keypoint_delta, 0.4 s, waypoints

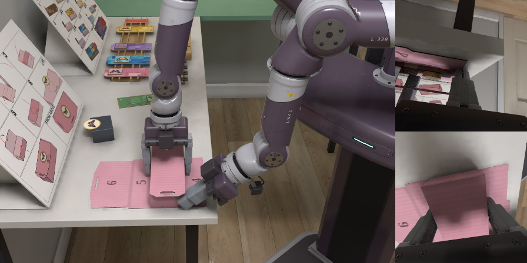R -66 700 816, 0 100 -7, 100 0 4, 84. L -22 706 707, -77 64 -3, 4 0 -100, 0. Base. Camera 726, 0 59 81, 100 -1 0

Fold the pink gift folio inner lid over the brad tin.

R499498500494501500510499500 L500500500500499505500499496 B500500500
